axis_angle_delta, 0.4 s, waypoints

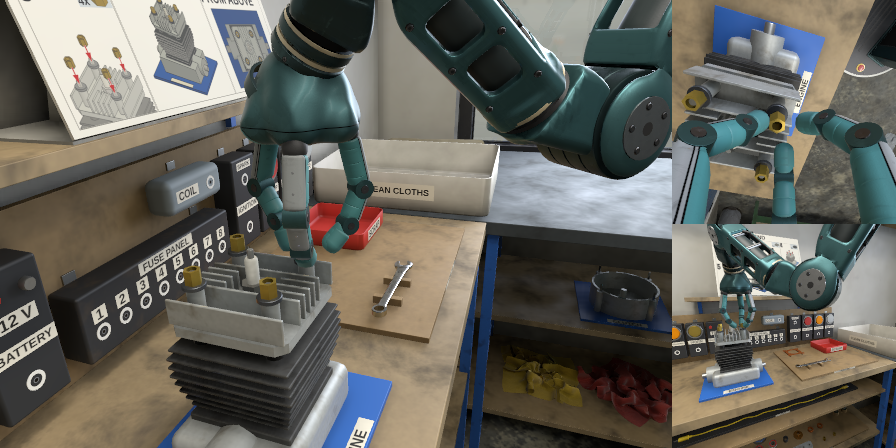R 346 338 1059, 0 0 -100, -100 -4 0, 26, tips 0 -24 153, 18 10 153, -17 10 152. Base. Camera 80 627 1231, 59 -72 -37, -78 -62 -4

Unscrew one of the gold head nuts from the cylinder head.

position: 2.7 -0.4 -0.1; rotation: -0.43 0.06 0.90 0.3; gripper: 2.4; thumb: 0.0 0.3 -0.1; index: 0.0 0.0 0.0; middle: 0.0 0.0 0.0
base: 0.0 0.0 0.2
